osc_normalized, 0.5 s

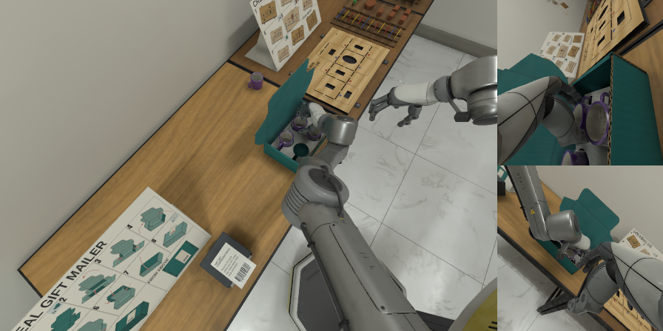R 488 -301 933, 0 0 -100, 87 49 0, 66, tips 12 10 134, 25 92 136, 6 92 136, -11 43 71. L 701 -165 781, 40 31 -87, -81 55 -18, 53, tips 13 -16 134, 25 -85 135, 6 -86 135, -11 -47 60. Base. Camera 368 272 1548, 36 -20 -91, -56 -83 -4

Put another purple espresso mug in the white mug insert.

[0.000, 0.000, 0.000, 0.000, 0.000, 0.000, -0.28, 0.000, 0.000, 0.000, 0.000, 0.000, 0.000, 0.000, 0.000, 0.000, 0.000, 0.000, 0.000, 0.000, 0.000, 0.000, 0.000, 0.000, 0.000, -0.20, -0.008, 0.035, 0.000, 0.000, -0.032, 0.001, 0.000, -0.024, 0.000, 0.000, 0.008, 0.049, 0.000, 0.000, 0.000]
